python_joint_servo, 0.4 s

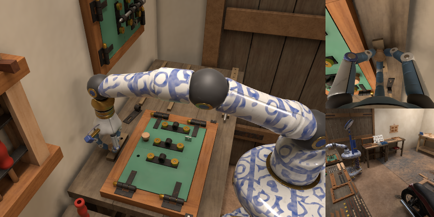R joints -26 58 -39 63 34 71 30, 652 74 849, 0 -1 -100, 76 -65 0, 23, tips 0 -19 146, 17 10 146, -17 10 146. Torso joints 463. Base. Camera 273 645 1557, 24 -73 -64, -95 -30 -1
arm.servo_j([-0.458, 1.005, -0.684, 1.094, 0.595, 1.231, 0.527])
arm.gripper.move(0.023)
arm.move_thumb(0.000, -0.019, 0.146)
arm.move_index(0.017, 0.010, 0.146)
arm.move_middle(-0.017, 0.010, 0.146)
torso.move(0.463)
base.move(0.000, 0.000, 0.000)

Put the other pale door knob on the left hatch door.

arm.servo_j([-0.538, 0.872, -0.734, 1.259, 0.576, 1.228, 0.498])
arm.gripper.move(0.008)
arm.move_thumb(0.000, -0.008, 0.142)
arm.move_index(0.003, 0.001, 0.139)
arm.move_middle(-0.003, 0.002, 0.139)
